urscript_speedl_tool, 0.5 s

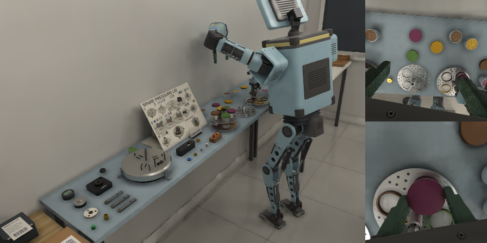R 489 837 2185, -5 100 7, 71 -1 70, 57. L 234 558 2145, 0 100 0, 75 0 66, 110. Base. Camera 895, -3 43 90, 100 7 0

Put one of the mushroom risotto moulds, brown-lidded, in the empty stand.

speedl(in_tool([0.000, 0.000, -0.004, 0.00, 0.00, 0.00]), a=5) # right
rq_move(89) # right
speedl(in_tool([0.000, 0.000, 0.000, 0.00, 0.00, 0.00]), a=5) # left
rq_move(0) # left
set_base([0.000, 0.000, 0.000])
